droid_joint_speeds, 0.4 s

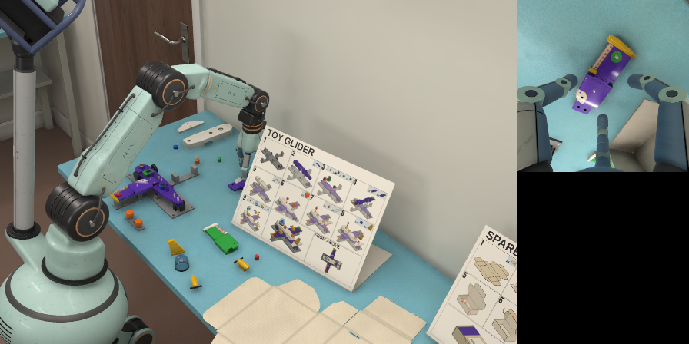R joints -6 31 81 -1 57 94, 549 56 45, 0 0 -100, 4 -100 0, 78, tips 0 -47 147, 41 23 146, -41 23 147. Torso joints 157. Base. Camera -536 -1372 1300, 50 65 -57, 79 -61 0

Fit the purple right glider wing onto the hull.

[0.00, 0.05, 0.02, 0.00, -0.07, 0.03, 0.45, 0.000, 0.000, 0.000, 0.000, 0.000, 0.000, 0.000, 0.000, 0.000, 0.000, 0.000, 0.000, 0.000]
